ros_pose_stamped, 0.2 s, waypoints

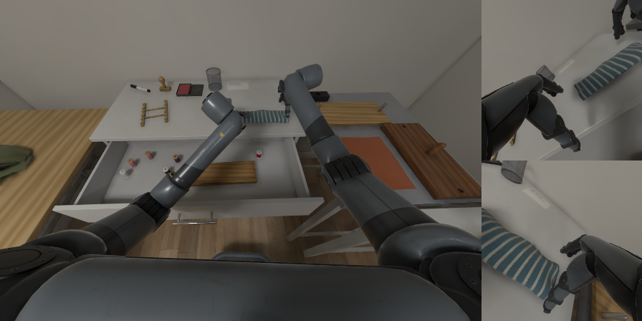R 773 -186 922, 1 -1 -100, 100 7 1, 96, tips 17 -13 121, 29 102 125, 6 107 125, -13 40 67. L 654 76 944, 22 2 -98, -97 -6 -22, 96, tips 17 12 122, 29 -102 125, 6 -107 125, -13 -41 66. Base. Head 2 55. Camera 122 2 1399, 57 2 -82, 3 -100 0
right_pose: {position: {x: 0.7735, y: -0.1865, z: 0.9224}, orientation: {x: 0.680, y: 0.733, z: 0.000, w: 0.005}}
right_gripper: {position: 0.0960}
right_thumb: {thumb_x: 0.0166, thumb_y: -0.0128, thumb_z: 0.1214}
right_index: {index_x: 0.0287, index_y: 0.1025, index_z: 0.1246}
right_middle: {middle_x: 0.0056, middle_y: 0.1067, middle_z: 0.1247}
right_ring: {ring_x: -0.0131, ring_y: 0.0403, ring_z: 0.0665}
left_pose: {position: {x: 0.6537, y: 0.0758, z: 0.9441}, orientation: {x: -0.725, y: 0.680, z: -0.076, w: 0.082}}
left_gripper: {position: 0.0960}
left_thumb: {thumb_x: 0.0166, thumb_y: 0.0124, thumb_z: 0.1218}
left_index: {index_x: 0.0286, index_y: -0.1020, index_z: 0.1248}
left_middle: {middle_x: 0.0056, middle_y: -0.1067, middle_z: 0.1245}
left_ring: {ring_x: -0.0131, ring_y: -0.0405, ring_z: 0.0662}
base: {forward: 0.0000, left: 0.0000, turn_left: 0.000}
head: {pan: 0.032, tilt: 0.959}

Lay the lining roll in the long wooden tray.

right_pose: {position: {x: 0.7734, y: -0.1868, z: 0.9225}, orientation: {x: 0.680, y: 0.733, z: -0.001, w: 0.004}}
right_thumb: {thumb_x: 0.0168, thumb_y: -0.0126, thumb_z: 0.1215}
right_index: {index_x: 0.0296, index_y: 0.1063, index_z: 0.1231}
right_middle: {middle_x: 0.0056, middle_y: 0.1069, middle_z: 0.1246}
right_ring: {ring_x: -0.0132, ring_y: 0.0405, ring_z: 0.0665}
left_pose: {position: {x: 0.7030, y: 0.0574, z: 0.9376}, orientation: {x: -0.728, y: 0.683, z: -0.039, w: 0.045}}
left_thumb: {thumb_x: 0.0167, thumb_y: 0.0125, thumb_z: 0.1218}
left_index: {index_x: 0.0295, index_y: -0.1061, index_z: 0.1231}
left_middle: {middle_x: 0.0056, middle_y: -0.1068, middle_z: 0.1245}
left_ring: {ring_x: -0.0134, ring_y: -0.0408, ring_z: 0.0660}
base: {forward: 0.0001, left: 0.0000, turn_left: 0.000}
